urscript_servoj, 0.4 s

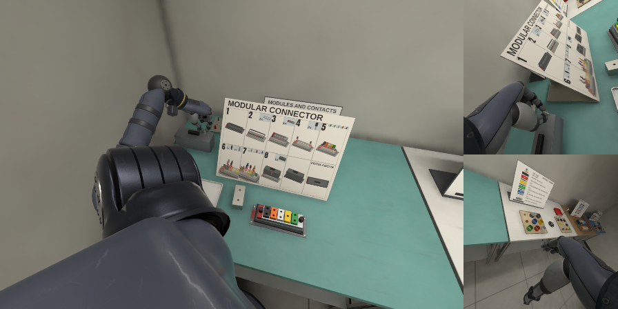R joints 19 123 -17 133 93 -43 42, 408 -364 337, 0 0 -100, 100 0 0, 96, tips 15 -12 123, 21 106 124, 4 106 125, -13 107 122, -28 104 102. L joints -24 41 62 95 77 -88 -48, 300 613 139, 6 -4 -100, -97 23 -7, 0, tips 15 -37 124, 17 -54 125, 7 -45 63, -10 -42 56, -22 -42 51. Torso joints 738. Base. Head 59 49. Camera 91 67 647, 34 56 -75, 85 -52 0
servoj([0.3346, 2.1515, -0.2896, 2.3130, 1.6195, -0.7422, 0.7281]) # right
rq_move(0) # right
set_thumb([0.015, -0.012, 0.123]) # right
set_index([0.021, 0.106, 0.124]) # right
set_middle([0.004, 0.106, 0.125]) # right
set_ring([-0.013, 0.107, 0.122]) # right
set_little([-0.028, 0.104, 0.102]) # right
servoj([-0.4241, 0.7168, 1.0812, 1.6524, 1.3509, -1.5313, -0.8368]) # left
rq_move(255) # left
set_thumb([0.015, -0.037, 0.124]) # left
set_index([0.017, -0.054, 0.125]) # left
set_middle([0.007, -0.045, 0.063]) # left
set_ring([-0.010, -0.042, 0.056]) # left
set_little([-0.022, -0.042, 0.051]) # left
set_torso([0.738])
set_base([0.000, 0.000, 0.0000])
set_head([1.0252, 0.8518])

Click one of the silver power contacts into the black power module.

servoj([0.3317, 2.1510, -0.2873, 2.3124, 1.6177, -0.7419, 0.7300]) # right
servoj([-0.5307, 0.5245, 1.1115, 1.9626, 1.4926, -1.6366, -1.0352]) # left
set_thumb([0.016, -0.047, 0.121]) # left
set_index([0.018, -0.044, 0.121]) # left
set_little([-0.022, -0.041, 0.052]) # left
set_base([0.000, 0.000, 0.0002])
